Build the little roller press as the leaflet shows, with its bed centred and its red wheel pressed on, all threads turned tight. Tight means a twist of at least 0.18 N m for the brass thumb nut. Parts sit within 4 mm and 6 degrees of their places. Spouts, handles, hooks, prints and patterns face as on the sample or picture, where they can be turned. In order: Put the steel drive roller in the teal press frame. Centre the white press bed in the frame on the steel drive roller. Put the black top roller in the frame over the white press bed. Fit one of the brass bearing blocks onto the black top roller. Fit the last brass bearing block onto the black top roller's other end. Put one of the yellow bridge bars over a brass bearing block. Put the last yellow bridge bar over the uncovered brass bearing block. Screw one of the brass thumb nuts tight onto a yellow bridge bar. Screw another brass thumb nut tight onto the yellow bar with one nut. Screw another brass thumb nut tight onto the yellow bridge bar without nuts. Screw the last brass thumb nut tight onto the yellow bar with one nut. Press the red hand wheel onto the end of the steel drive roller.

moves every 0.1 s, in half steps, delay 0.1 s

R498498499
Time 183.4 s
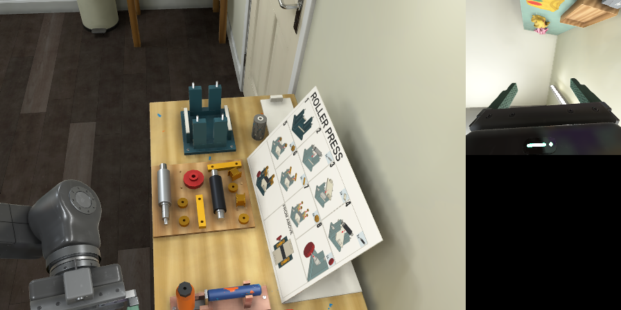C551 R462642275533507406592521534110e390571299

R495498497505500496500
R490496494510500492500
R484494488521500485500
R479494485532500478500
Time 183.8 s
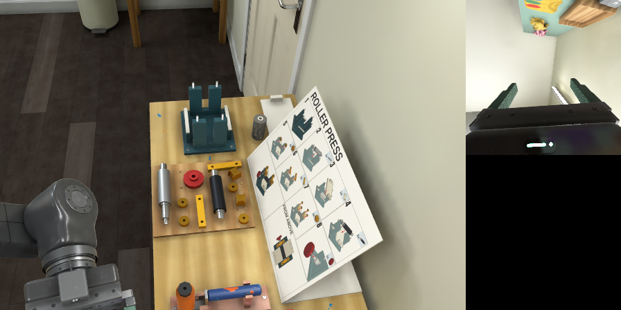C551 R461641274533510406593515535110e388570298

R475492483539504470500
R475492483542506470500
R479494485544506471500
R480494487545508469500
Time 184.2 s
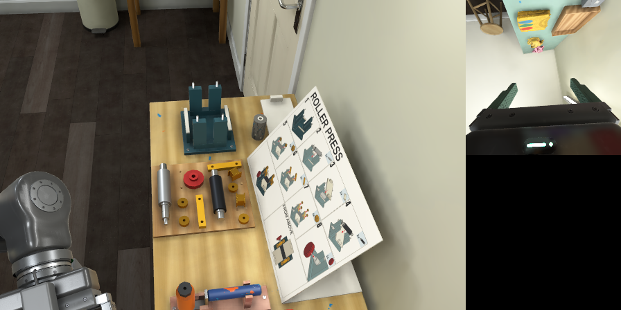C551 R456640271535530411594485532110e377565290

R481494488546512472500
R481496488545514473500
R483496490545514473500
R484496492545516473500
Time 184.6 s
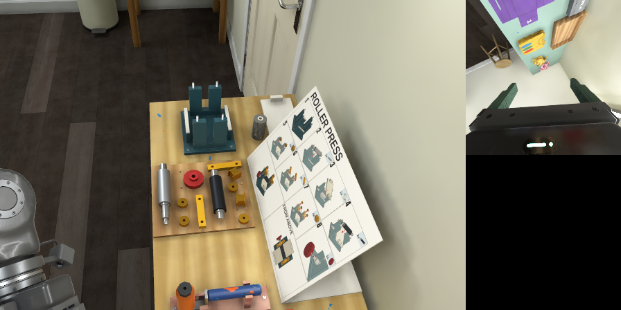C551 R452639268537551422589457514110e364562280

R484496492545518476500
R484496495544520478500
R484496495544522478500
R484496495545524481500
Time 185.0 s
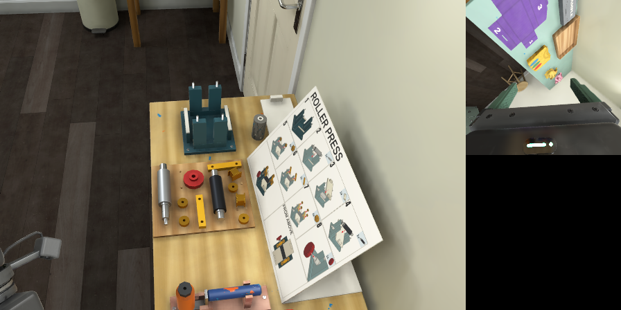C551 R449638267538570439578441481110e350560271

R484496495545524483500
R484494495545526483500
R484494495544528485500
R484494495545528488500
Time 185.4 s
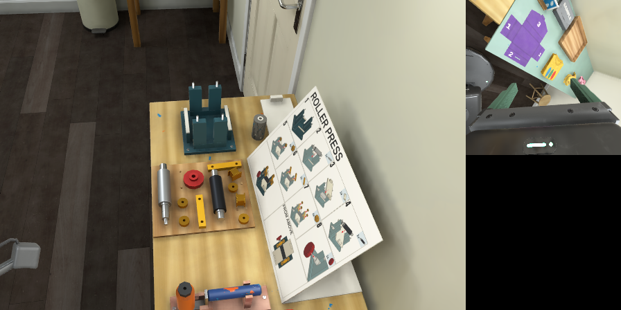C551 R445637265537583458564444447110e340561267

R483492494544528490500
R481490493543530491500
R481490493544530494500
R481490493544530497500
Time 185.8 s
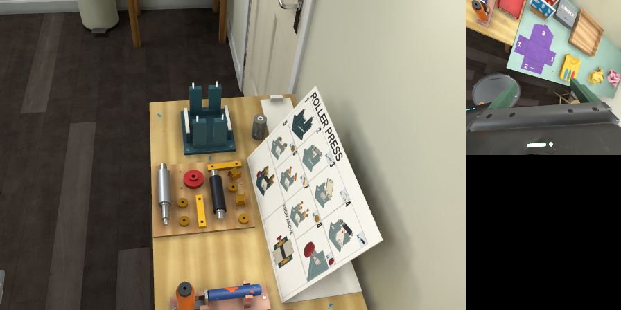C551 R442636264536590476548460422110e333562266

R479490492542530497500
R477488491538528500500
R480488490534524502500
R484490492527520502500
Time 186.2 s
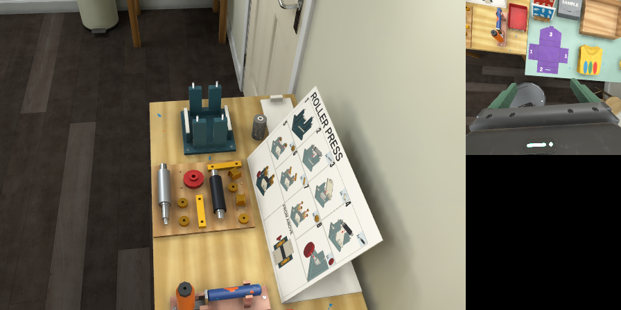C551 R437633262535594497529486405110e327563268

R489494495520516503500
R492494498513510501500
hold
R498500499502502501500
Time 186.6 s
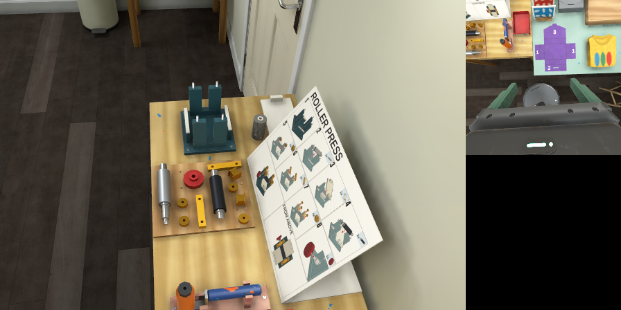C551 R435632261534594506519500402110e325564271

R500500500
hold
hold
B501502500
B504506500
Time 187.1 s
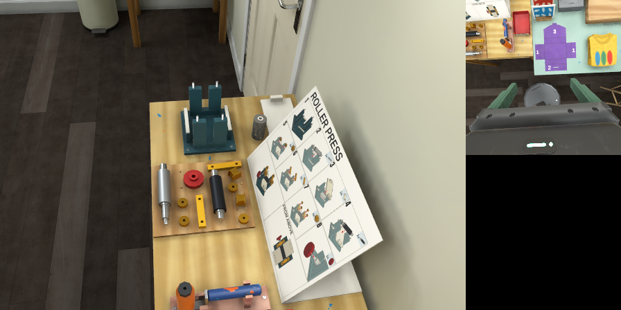C551 R435632261533594506518500402110e325564271

B509513500
B514520500
B519527500
B522533500
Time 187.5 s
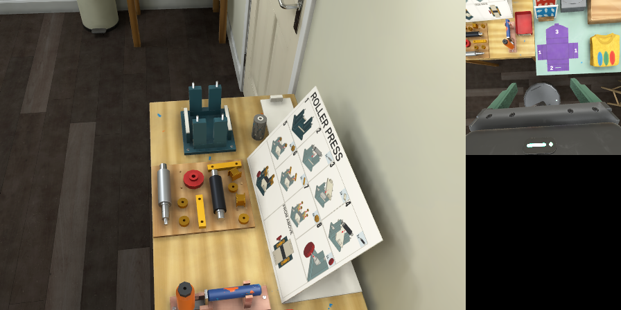C551 R435632268533594507518500402110e325564281

B526538500
B529542500
B532547500
B535551500
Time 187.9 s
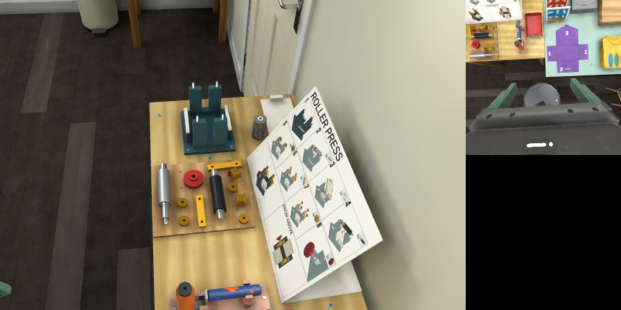C551 R436632289533594507518500402110e326564303

B537554500
B539556500
B540558500
B541560500
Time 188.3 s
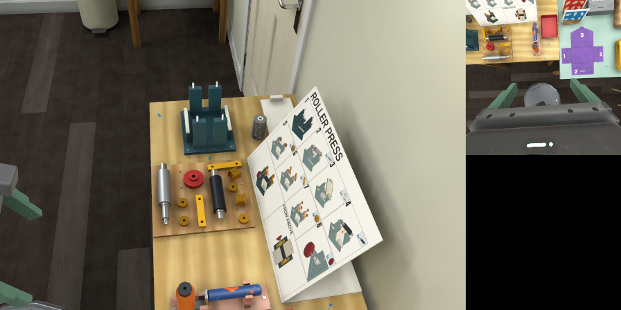C551 R437632314533594506518500402110e327564324

B541560500
B540559500
B539557500
B538555500
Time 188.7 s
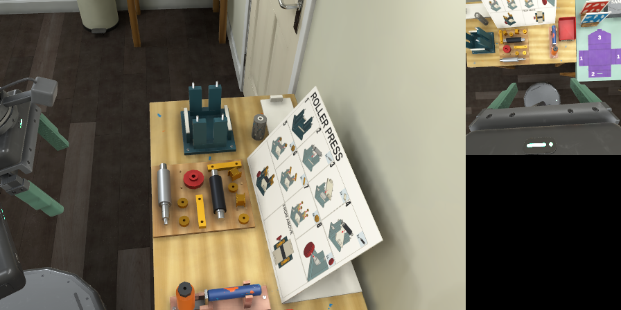C551 R439632345533594506518500402110e329564355

B536552500
B534549500
B531545500
B528541500
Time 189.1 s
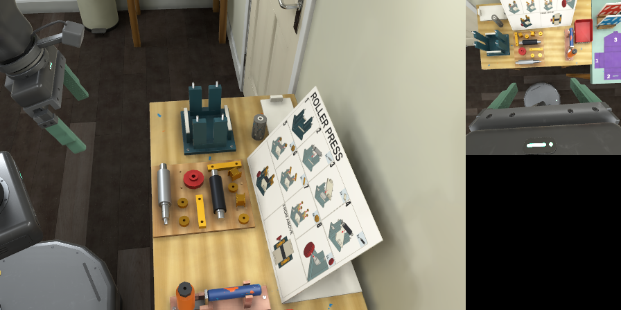C551 R440632376533594506518500402110e331564389

B524535500
B520529500
B516523500
B511517500
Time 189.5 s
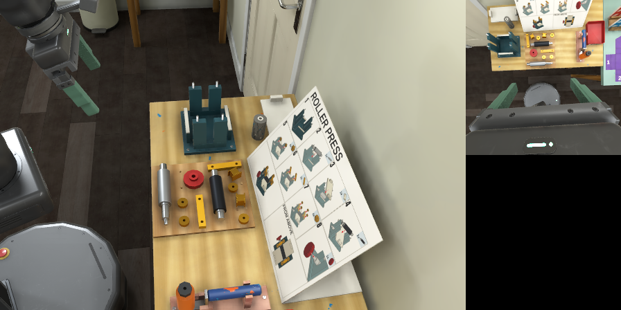C551 R441632393533594506518500402110e331564405

B507510500
hold
hold
hold
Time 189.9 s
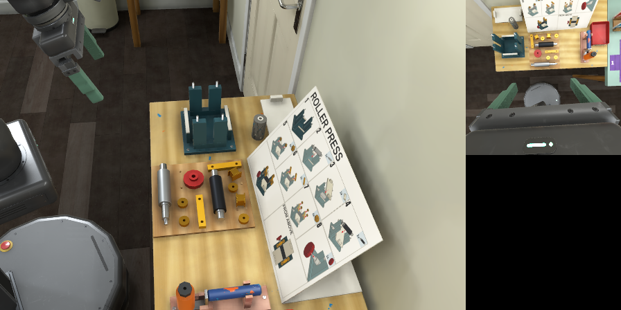C551 R441632398533594506518500402110e331564408

hold
hold
hold
R500506500
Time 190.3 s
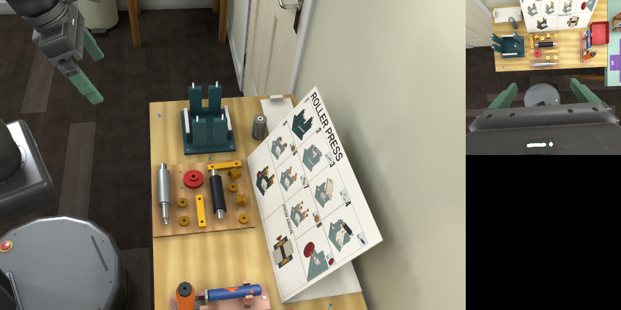C551 R441632397533594506518500402110e331564408

R500514500e500514500
R500522500e500526500
R499530502e500536500
R501538503e500538500
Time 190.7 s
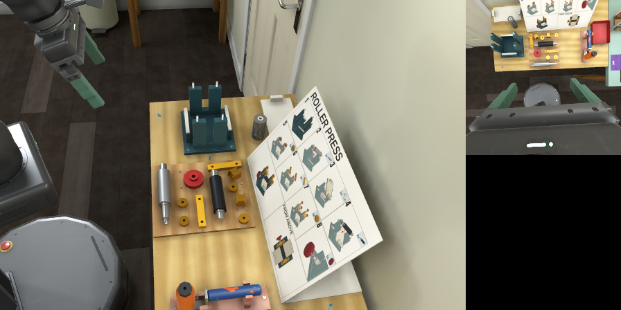C551 R441635397533594506518500402110e332566408

R502546501e500540500
R500550500e502540501
R500550500e500540500
R499544502e500542500
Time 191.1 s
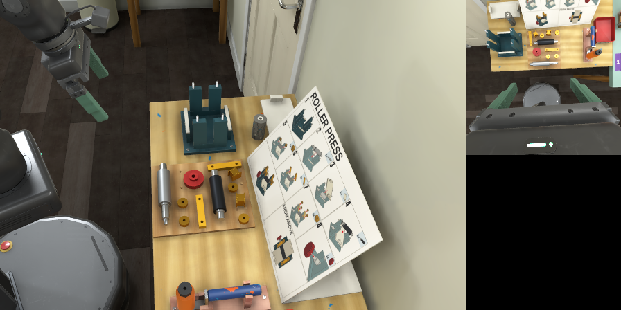C551 R441646397533594506518500402110e332577408

R502540501e500542500
R502540501e500542500
R500542500e500542500
R500540500e498542499
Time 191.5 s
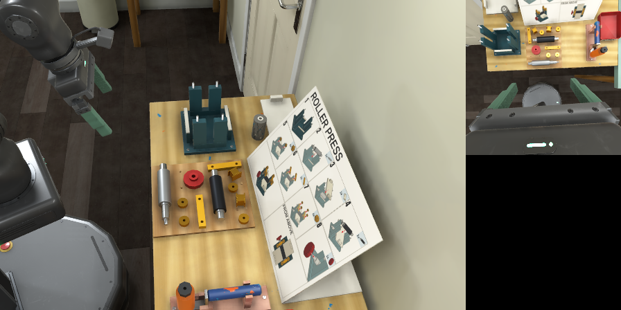C551 R442654397533594506518500402110e332584408

R500540500e500542500
R499540502e500542500
R499542502e500542500
R502540501e500542500
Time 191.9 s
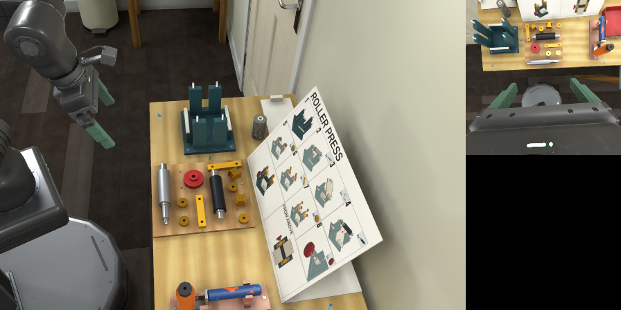C551 R441663397533594506518500402110e332593408

R502542501e500542500
R500540500e500542500
R500542500e500542500
R500542500e500542500
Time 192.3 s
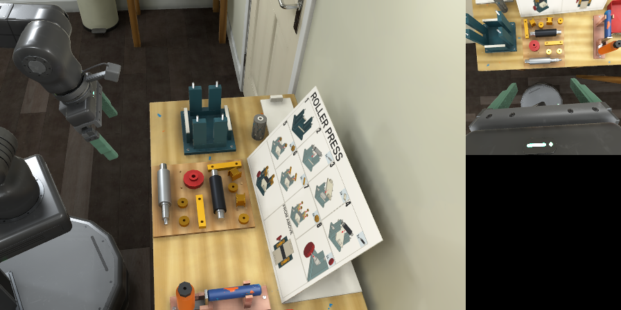C551 R441672397533594506518500402110e332602408

R499542502e500542500
R499540502e500542500
R500540500e500542500
R502542501e500542500
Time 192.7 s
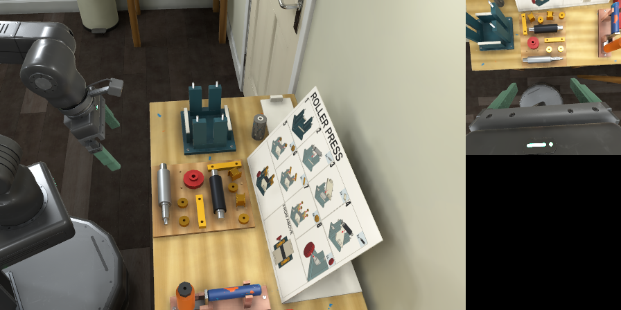C551 R441682397533594506518500402110e332613408

R502542501e500542500
R500540500e500542500
R500540500e500542500
R499540502e500542500
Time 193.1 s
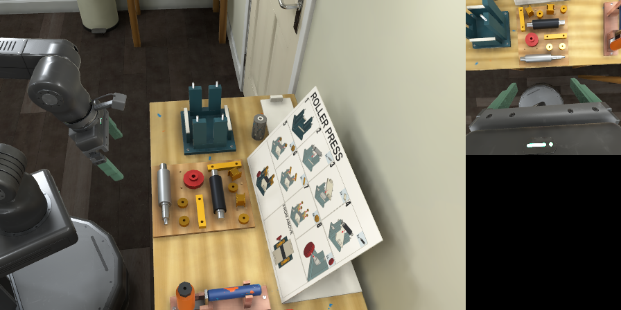C551 R441691397533594506518500402110e332622408

R499536502e498542499
R500528500e497540501
R500518500e500528500
R500508500e500512500
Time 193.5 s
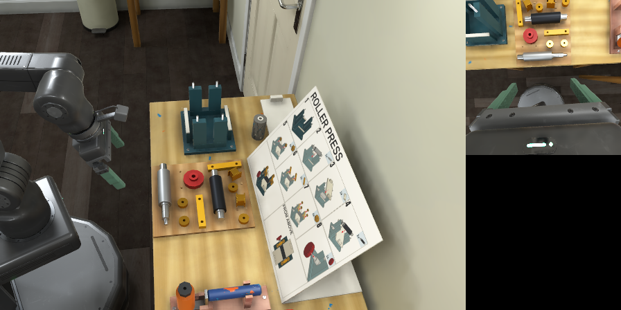C551 R441698397533594506518500402110e331630408

hold
R502502501
hold
hold
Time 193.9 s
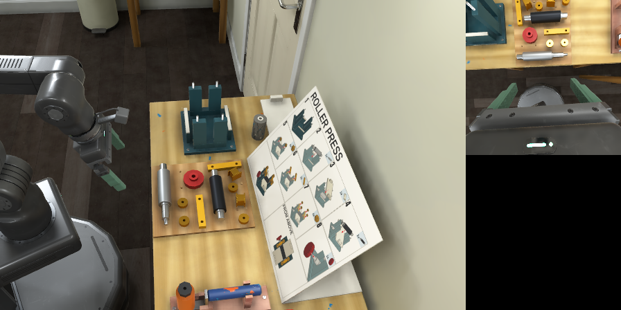C551 R441699397533594506518500402110e331630408

R507506504504512500460
R515514507508526502460
R523522509516544505460
R528526512520562505500
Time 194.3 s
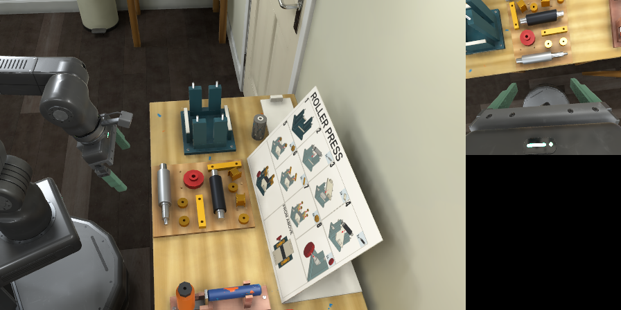C551 R444700398533594506505505400104e333630408

R529526513523572505460
R525524513525574506473
R523522512526576507500
R523522512525578506500
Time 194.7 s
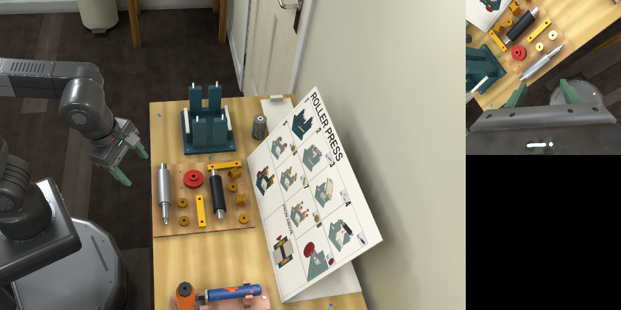C551 R449706401532595505454520414057e340629407

R524522510525578506500
R526524511525576506500
R528528512523572505500
R528532512520564503500
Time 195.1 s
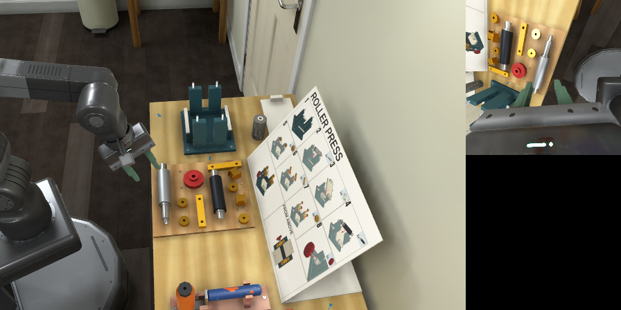C551 R455711403530595505415529457044e348628407

R524536510513544501500
R521538511506524501500
R515530507
R508520502503502499500
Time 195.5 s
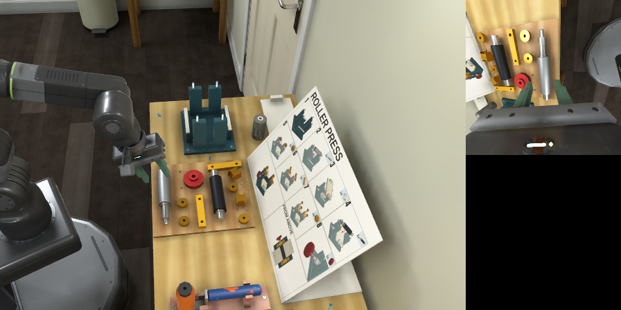C551 R460719406530595504406530485044e356627408

R502510501
hold
hold
hold
R502510501
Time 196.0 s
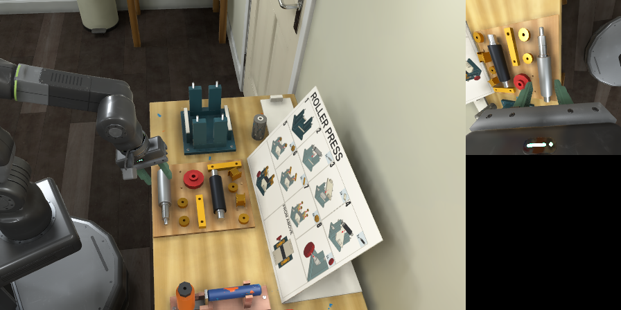C551 R461721406530595505406531486044e359627409

R504522500
R506532501
R506534501498502499500
R506532501
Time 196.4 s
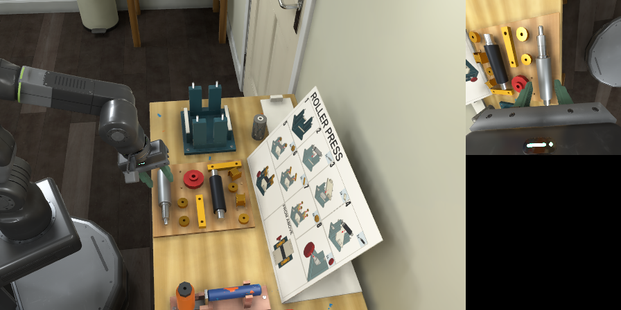C551 R462725406530595505406531486044e362627409

R504530500500500500500
R502524501
R502514501
R500506500
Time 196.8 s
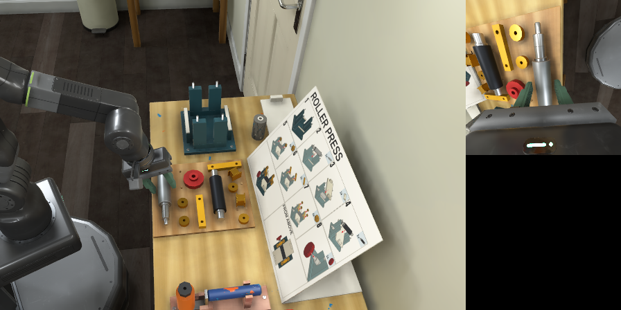C551 R463731406530595504406531486044e366628410

hold
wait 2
R499500502500500500460
R499500502500500500460
R500500500500500500460
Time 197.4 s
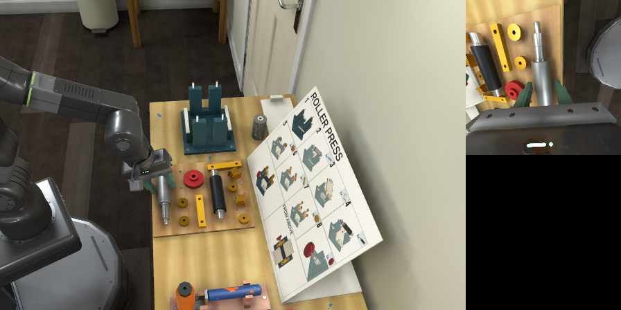C551 R463732406530595504406531486044e367628410

hold
R497500501500500500467
hold
hold
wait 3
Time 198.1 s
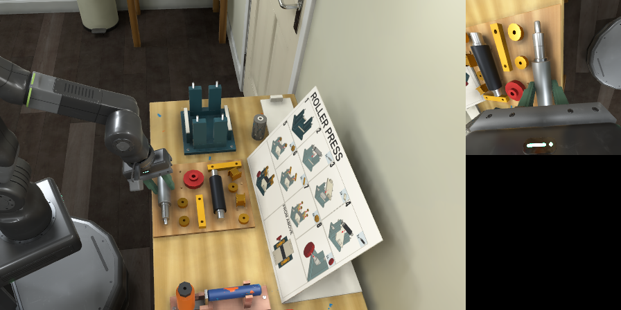C551 R463732406531595504406531486033e367628410

R498482499
R499464502499498502500
R504440505497490498500
R504418509493480496500
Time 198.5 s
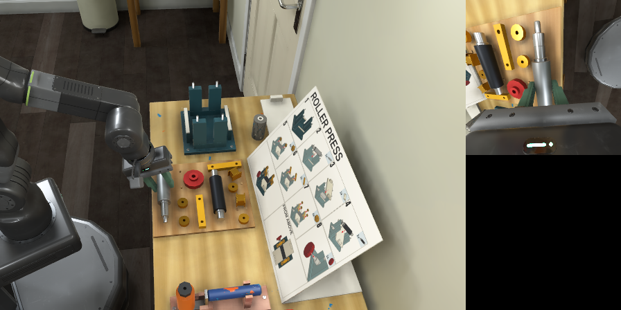C551 R463727406530595504406530483033e364627409

R505408515487458494500
R510406522480436495500
R513414529475424494500
R513422532475422491500
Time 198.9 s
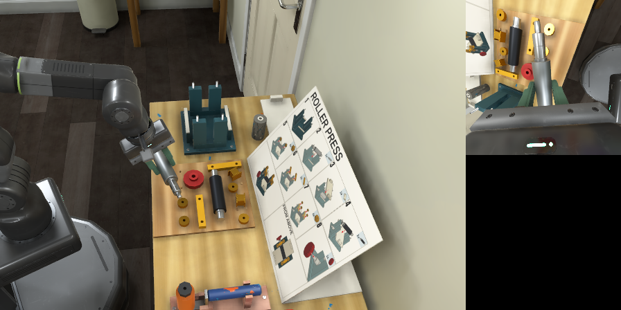C551 R465711410530595504419528449033e359627409

R516436536475422491500
R517448541474424493500
R519462545474424493500
R520470548474422493500
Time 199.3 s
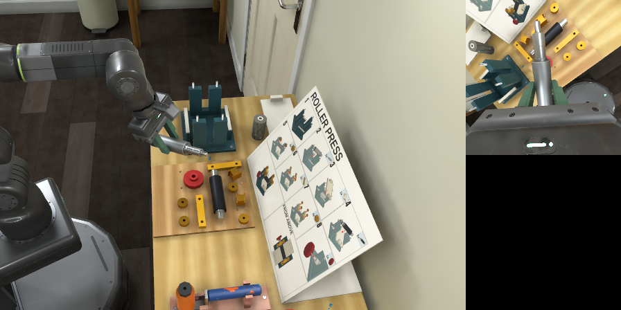C551 R468699418532595504463517409033e358627409

R520476548474422493500
R520480548474424493500
R520484548474424493500
R520488548474424493500
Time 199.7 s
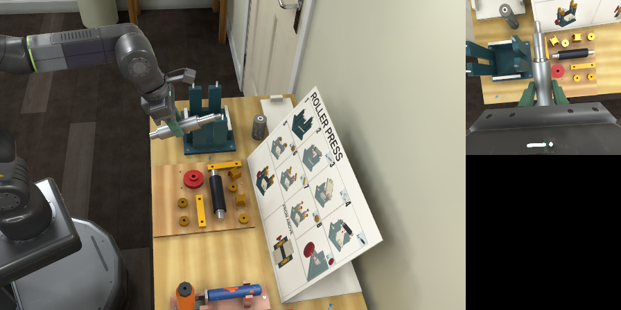C551 R473696428534594505520498402033e363627410

R521492550472424492500
R520492552473424490500
R522494556472424492500
R524492557472426492500
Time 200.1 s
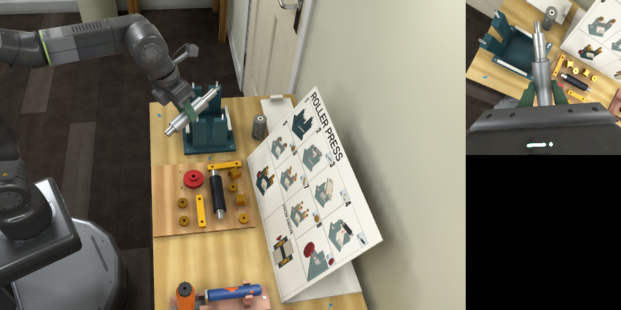C551 R479696441536593505573475437033e370628414

R527496563472426492500
R527496566472426492500
R527502566474432493500
R525510562478440494500
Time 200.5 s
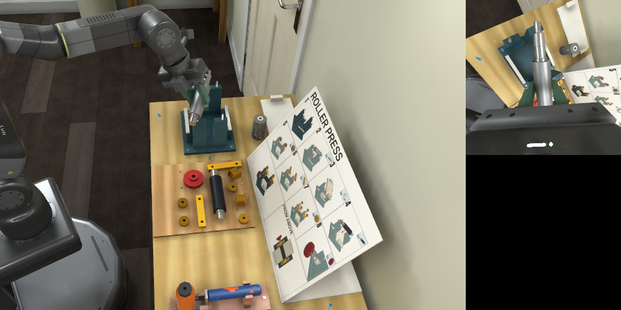C551 R486697455537593505593463490033e378630421

R518520547484458495500
R511526528490476496500
R503522511497490498500
R498514503
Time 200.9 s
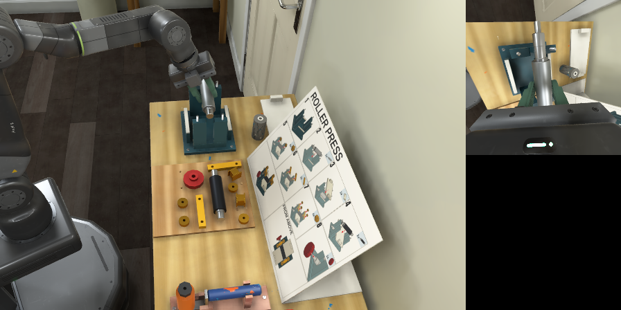C551 R489703463538592505591462514033e383632425

R497504501
R497496498500500500500
R497492498
R497490498501500498500
